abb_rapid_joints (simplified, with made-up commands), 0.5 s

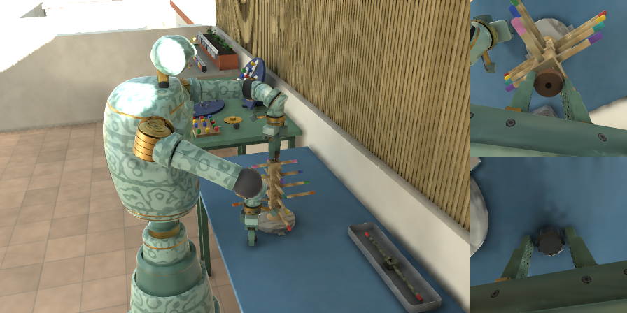R joints 77 15 -121 96 85 -70 -64, 352 -65 21, -1 -2 -100, -7 -100 3, 47. L joints 90 26 -80 104 129 -122 90, 439 80 313, -1 0 -100, 49 87 -1, 37. Torso joints 365. Base. Camera 376 -1483 1058, -5 90 -44, 100 4 -3
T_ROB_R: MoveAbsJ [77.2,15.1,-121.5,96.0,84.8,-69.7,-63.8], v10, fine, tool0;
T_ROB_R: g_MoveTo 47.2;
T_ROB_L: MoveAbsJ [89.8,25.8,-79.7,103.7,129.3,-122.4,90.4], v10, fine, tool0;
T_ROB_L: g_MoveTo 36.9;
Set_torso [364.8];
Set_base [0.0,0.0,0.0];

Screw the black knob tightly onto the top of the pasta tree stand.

T_ROB_R: MoveAbsJ [77.2,15.2,-121.5,96.3,84.3,-69.6,-63.6], v10, fine, tool0;
T_ROB_R: g_MoveTo 7.2;
T_ROB_L: MoveAbsJ [89.4,25.8,-79.8,103.8,128.6,-121.9,90.2], v10, fine, tool0;
T_ROB_L: g_MoveTo 0.0;
